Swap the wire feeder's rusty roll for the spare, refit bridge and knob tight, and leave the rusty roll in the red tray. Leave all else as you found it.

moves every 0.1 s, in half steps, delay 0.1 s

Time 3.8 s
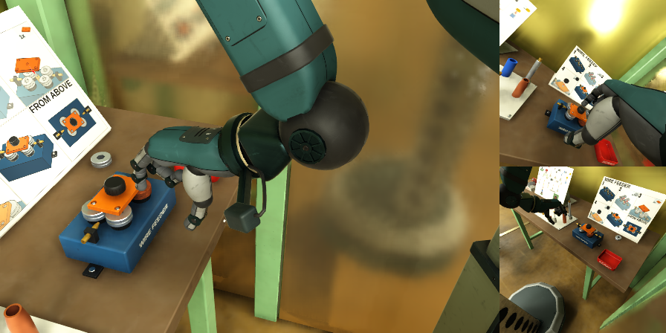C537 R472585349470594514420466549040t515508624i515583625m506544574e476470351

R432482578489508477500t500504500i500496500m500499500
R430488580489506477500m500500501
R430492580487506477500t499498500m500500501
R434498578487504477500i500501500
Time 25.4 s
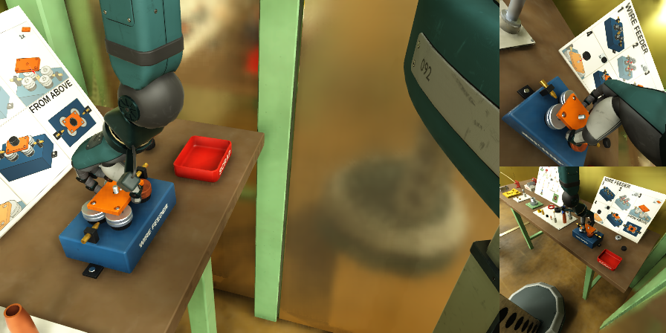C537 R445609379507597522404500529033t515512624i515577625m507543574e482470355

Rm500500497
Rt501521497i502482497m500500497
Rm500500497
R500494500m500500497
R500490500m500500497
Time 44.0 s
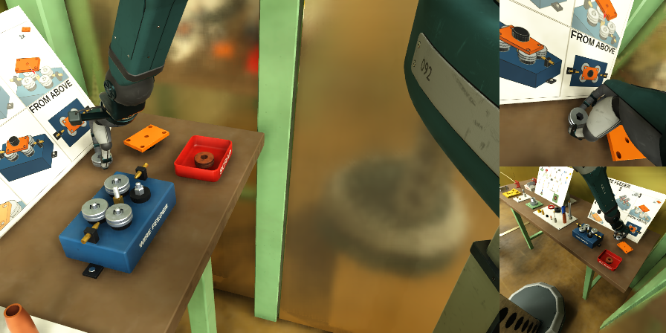C537 R424626426482598490450500587021t515521624i515572625m507545563e491508368

Rt501500500i500500499
Rt501498500i500502500
Rt501497500i500503500
hold
Rt500499500
Rt499505500i500496500m499499511
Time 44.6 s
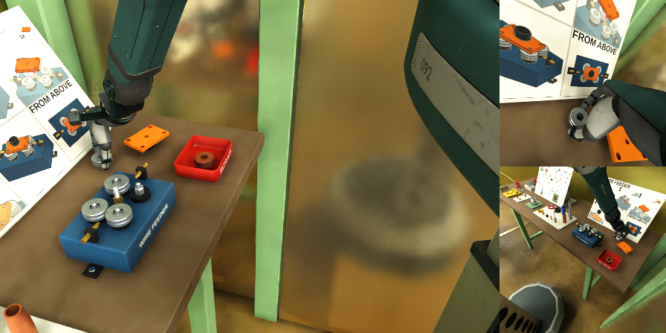C537 R423626426483598490449500586026t516519624i515575625m507545563e491508368

hold
hold
Rt500501500i501499500
Rt500505499i501495499m501500500
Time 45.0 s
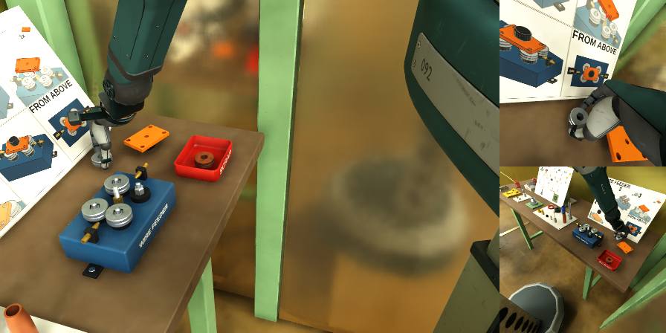C537 R423626426483598490449500586022t515521624i515573625m506543573e491508368

Rt500509498i501491498m500500497
Rt501510498i501490498
Rt501510498m500500497
R500494500m500500497
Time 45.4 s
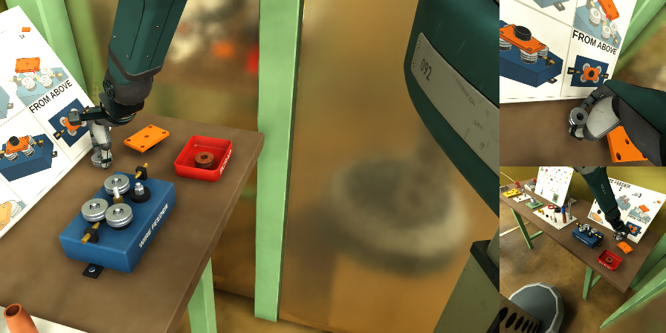C537 R423626426483598490449500586021t515522624i515572625m506543571e491508368

R500482500m500500497
R500472500m500500497
R502470500
R500476500m500500497
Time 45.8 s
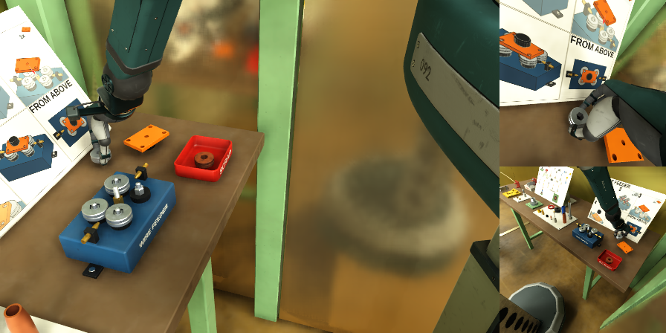C537 R423623426483598490449500586021t515522624i516572625m506543568e491505368

R500488500
hold
Rm500501498
hold
hold
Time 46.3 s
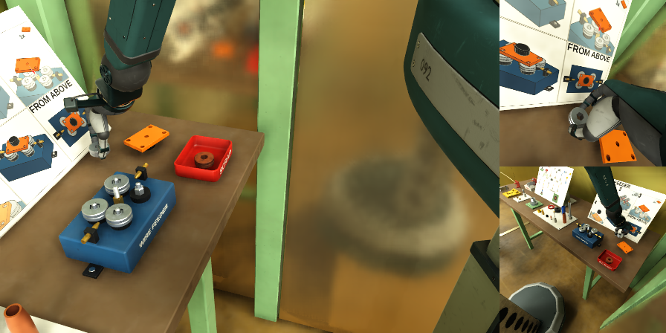C537 R424620426483598490449500586021t515522624i516572625m506544564e490501369

R505494491
R512486481
R524472465500498500500
R537462450
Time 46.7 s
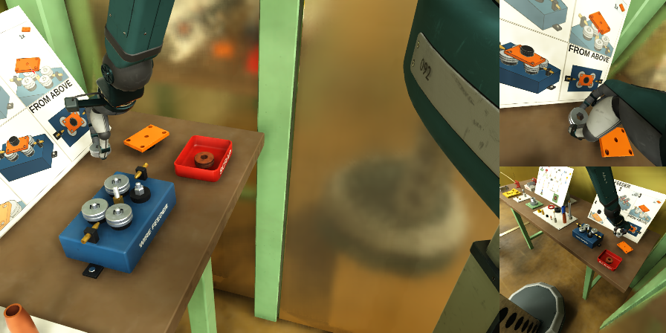C537 R425618423482598490449500586021t515522624i516572625m506544563e490498369

R545458439500498500500
R549460432500496498500
R550462428500496498500
R552464426500496498500
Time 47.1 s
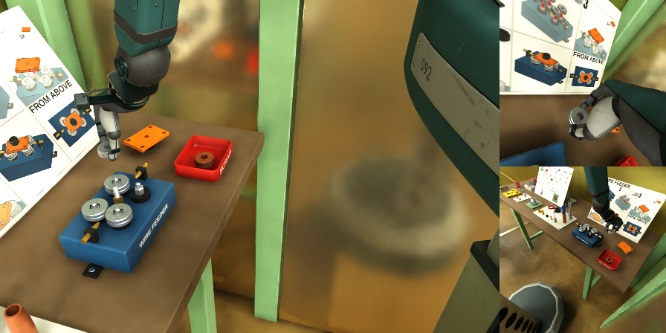C537 R435609410483598490447499585021t515522624i516572625m506544563e489480368

R552468424500496498500
R552472424500496498500
R550480428500496498500
R545490435500496498500
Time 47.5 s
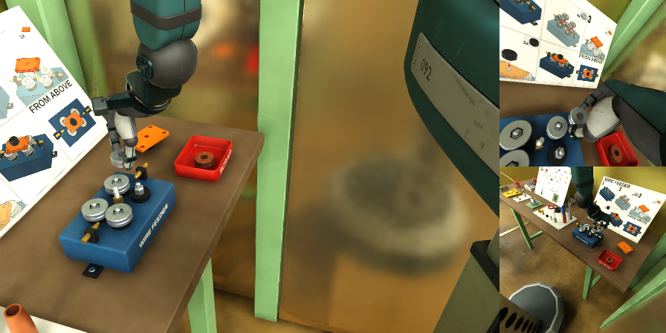C537 R447602394483598490445499583021t515522624i516572625m506544563e490467365

R533498450498496498500
R519500468
R508500485
R502500496t502510499m500501499
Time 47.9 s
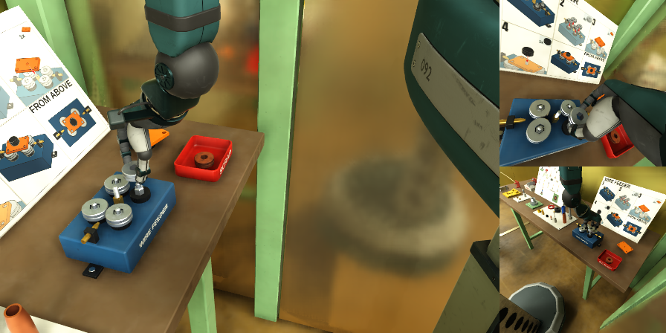C537 R453602385484598489443500582021t515522624i516572625m506544563e489464362

hold
hold
hold
R500508500502498500500
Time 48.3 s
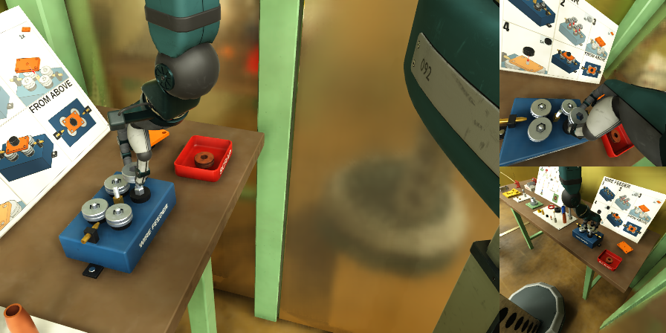C537 R453602385484598489443500582021t517522625i516572625m506545562e489464362

R500518500
R500524500
R500524500
R502520498
